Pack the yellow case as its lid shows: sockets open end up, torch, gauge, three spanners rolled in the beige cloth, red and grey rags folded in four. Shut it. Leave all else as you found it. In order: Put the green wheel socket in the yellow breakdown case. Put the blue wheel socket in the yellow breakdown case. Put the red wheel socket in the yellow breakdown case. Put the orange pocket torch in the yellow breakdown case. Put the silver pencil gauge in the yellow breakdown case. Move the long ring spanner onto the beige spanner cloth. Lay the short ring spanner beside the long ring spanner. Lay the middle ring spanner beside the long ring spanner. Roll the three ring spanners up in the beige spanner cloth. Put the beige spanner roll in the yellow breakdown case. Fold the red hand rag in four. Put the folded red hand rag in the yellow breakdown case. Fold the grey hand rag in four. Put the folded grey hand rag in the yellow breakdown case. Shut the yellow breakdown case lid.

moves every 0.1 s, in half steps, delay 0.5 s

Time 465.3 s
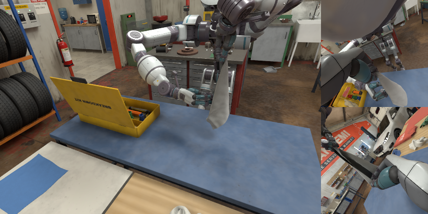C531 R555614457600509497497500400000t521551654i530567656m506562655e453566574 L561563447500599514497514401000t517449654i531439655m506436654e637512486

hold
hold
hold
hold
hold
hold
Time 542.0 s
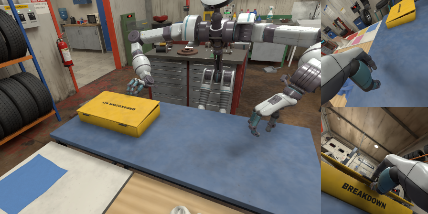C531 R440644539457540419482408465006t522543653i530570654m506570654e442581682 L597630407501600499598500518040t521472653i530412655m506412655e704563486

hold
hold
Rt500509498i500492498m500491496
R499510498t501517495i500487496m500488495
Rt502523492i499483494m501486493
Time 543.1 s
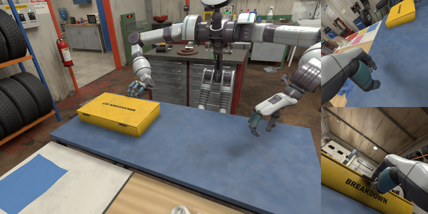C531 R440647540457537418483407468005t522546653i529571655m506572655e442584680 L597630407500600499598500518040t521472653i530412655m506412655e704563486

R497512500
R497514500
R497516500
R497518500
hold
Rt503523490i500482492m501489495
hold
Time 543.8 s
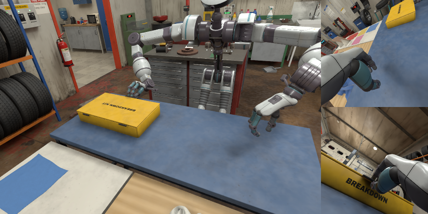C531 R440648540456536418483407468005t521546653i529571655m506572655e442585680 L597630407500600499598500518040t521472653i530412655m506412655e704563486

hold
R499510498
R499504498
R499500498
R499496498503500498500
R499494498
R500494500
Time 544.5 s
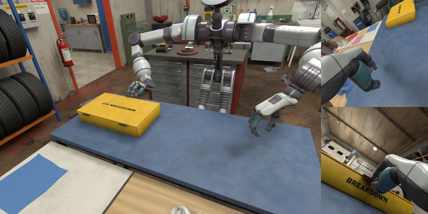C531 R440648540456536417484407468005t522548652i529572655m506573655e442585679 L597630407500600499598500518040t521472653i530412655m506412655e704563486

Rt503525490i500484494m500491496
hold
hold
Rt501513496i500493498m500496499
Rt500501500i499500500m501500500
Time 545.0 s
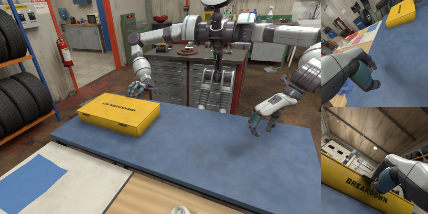C531 R440647539456537418483407467005t522545652i529570654m506571654e442584680 L597630407500600499598500518040t521472653i530412655m506412655e704563486

Rt500499500i500501500m500501500
hold
Rt500501499i500501500m500502500
R498500501500500500500t500501499i500502500m500502500
Rt500497499i500506500m500506500
Rt500493499i500510500m500509500
Rt500490500i500510500m500510500
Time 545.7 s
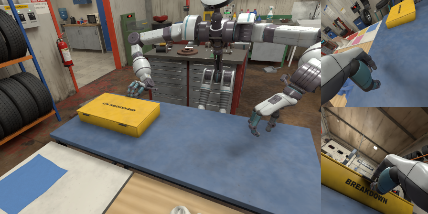C531 R440647539457537418482407467008t521542653i529570654m506571654e442584680 L597630407500600499598500518040t521472653i530412655m506412655e704563486

Rt500493501
Rt500498501i500504501
hold
hold
hold
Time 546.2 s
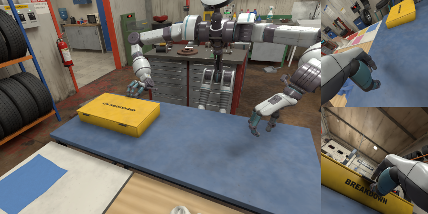C531 R439647539457537418482407467018t521538652i530576654m506577654e442584680 L597630407500600499598500518040t521472653i530412655m506412655e704563486

R505500506t500497500i500503500m500503501 Lt500503500i500497500m500497500
R509500516t500494500i500506500m500507501 Lt500506500i500494500m500493500
R515500526t500490500i500509499m500510500 Lt500509500i500491500m500490500
R519496536t500489500i500511500m500511500 Lt500511500i500489500m500489500
R523488541502500499500t500488500i500511500m500511500 Lt500512500i500489500m500489500
R521480542506500498500t500488500i500511500m500511500 Lt500512500i500489500m500489500
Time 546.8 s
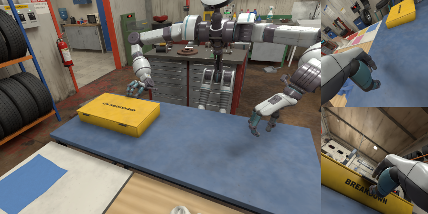C531 R440647540457537418482407467031t521532653i530584655m506584654e442584680 L597630407500600499598500518041t521473653i530411655m506412655e704563486

R519468536508500497500t500488500i500511500m500511500 Lt500512500i500489500m500489500
R515458531509500496500t500489500i500511500m500511500 Lt500511500i500489500m500489500
R513452528510500493500t500489500i500511500m500511500 Lt500511500i500489500m500489500
R509450526511500494500t500489500i500511500m500511500 Lt500511500i500489500m500489500
R501450524511500494500t500488500i500511500m500511500 Lt500511499m500489499
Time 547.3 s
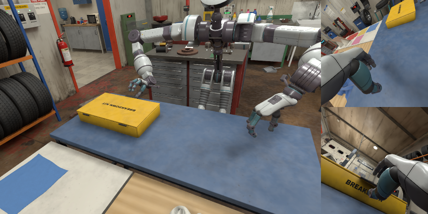C531 R445645549457539419482408465063t521517653i530599655m506600655e443578686 L597630407500600499598500518072t521488653i530396655m506395655e704563486

R491448522512498493500t500488500i500511500m500511500e528432544 Lt500511498i499494500m500489499
R483446518514498492500t500489499m500511500 Li500495500m500492500
R482446516514500492500t500492499i500505500m500510500 Li500494499m500495500
R482448516514500492500i500506499 Li500496499
R482446516514500492500
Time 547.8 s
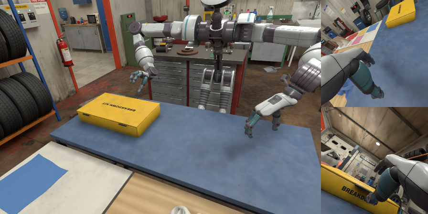C531 R448635556458547422478412458095t521501653i530615655m506616655e446565693 L597630407500600499598500518104t521504653i530379655m506380655e704563486

R482448516514500492500
R484452515512500493500
R488464511509500496500
R490476507505500496500
hold
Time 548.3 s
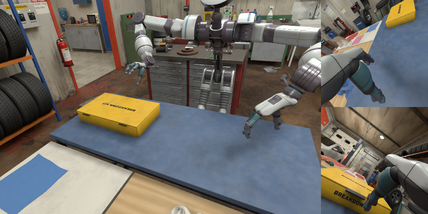C531 R444622560462559429472419448119t521486652i530628654m506630655e454548704 L597630407500600499598500518119t521513652i530371654m506370654e704563486

hold
R500500500
hold
hold
hold
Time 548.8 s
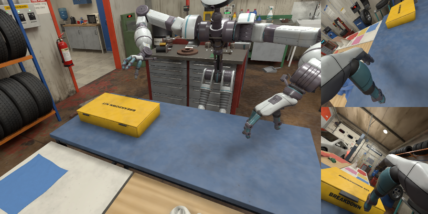C531 R441613564465567434468426441119t521486651i530628654m506631655e462535710 L597630407500600499598500518119t521513652i530371654m506370654e704563486

hold
hold
hold
hold
hold
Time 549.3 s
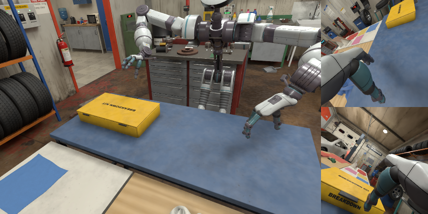C531 R441613564465567434468425441119t521486651i530628654m506631655e462535711 L597630407500600499598500518119t521513652i530371654m506370654e704563486

hold
hold
hold
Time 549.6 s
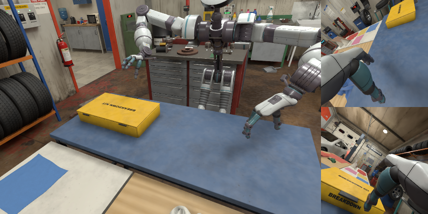C531 R440613564465567434468425441119t521486651i530628654m506631655e462535711 L597630407500600499598500518119t521513652i530371654m506370654e704563486

hold
hold
hold
hold
hold
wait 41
done
